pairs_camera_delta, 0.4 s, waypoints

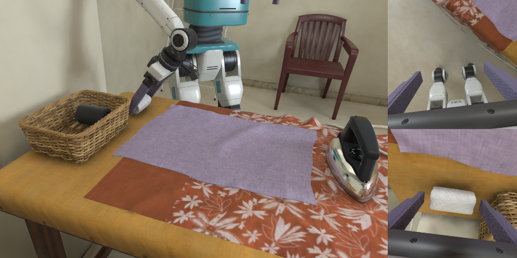R -175 -95 916, -58 60 56, -34 44 -83, 114. L 229 -443 949, -4 88 48, -89 18 -41, 128. Camera 409, 4 -88 -48

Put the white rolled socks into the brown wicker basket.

R: position x=-12 y=+12 z=+11 | L: position x=+0 y=-1 z=+0
